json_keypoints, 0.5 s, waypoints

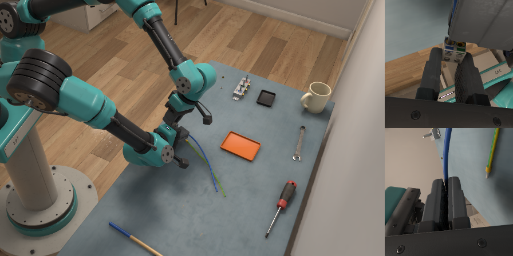R 698 -40 67, 48 82 -30, -15 -26 -95, 5. L 649 -3 79, -41 -22 -88, -43 -81 40, 19. Camera 859 -869 983, -11 68 -72, 97 23 7
{"right": {"points": [640.9, -139.0, 103.3, 700.1, -36.7, 78.9, 696.4, -43.3, 55.0]}, "left": {"points": [698.3, 23.5, 185.3, 640.2, -18.9, 87.2, 657.0, 12.8, 71.4]}}

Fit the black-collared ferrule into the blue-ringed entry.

{"right": {"points": [632.3, -134.8, 103.3, 691.2, -33.2, 76.5, 688.2, -38.5, 57.4]}, "left": {"points": [698.3, 23.3, 185.3, 644.2, -11.5, 83.5, 653.0, 5.1, 75.2]}}
